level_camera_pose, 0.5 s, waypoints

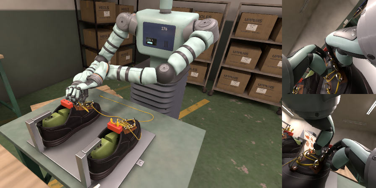R -262 391 558, 25 50 -83, -31 -77 -56, 0, tips 15 33 89, 16 45 91, 6 37 59. L -244 388 554, -22 83 -52, 38 56 74, 0, tips 15 -32 90, 16 -45 91, 6 -38 53. Base. Camera 491, 3 50 86, 100 -6 0
R435598390525550417469423444000t500500500i500500500m500500500 L439597389478583448538556574000t500500500i500500500m500500500 B500500500

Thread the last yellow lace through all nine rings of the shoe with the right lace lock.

R434598390525550417469423444000t500502499i500498499m500501496 L439597388478583448538556574006t500507501i499492500m500501509
